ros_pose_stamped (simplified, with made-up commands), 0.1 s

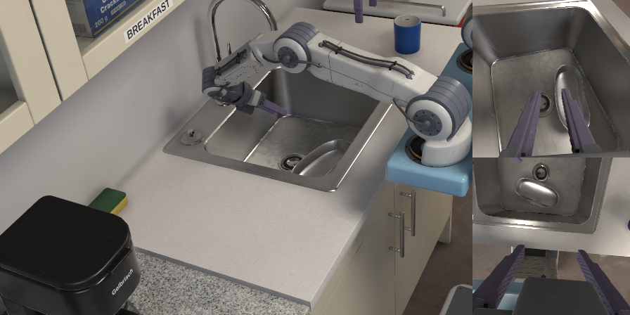R 564 -143 482, 0 0 -100, 0 -100 0, 80. L 780 -22 214, -30 -64 -71, -95 26 17, 30. Camera -98 1462 1357, 46 -66 -60, -86 -48 -13
right_pose: {position: {x: 0.5641, y: -0.1429, z: 0.4818}, orientation: {x: 1.000, y: 0.000, z: 0.000, w: 0.000}}
right_gripper: {position: 0.0800}
left_pose: {position: {x: 0.7795, y: -0.0218, z: 0.2141}, orientation: {x: 0.586, y: -0.714, z: 0.163, w: 0.347}}
left_gripper: {position: 0.0304}

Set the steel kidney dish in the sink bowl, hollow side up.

finished: true
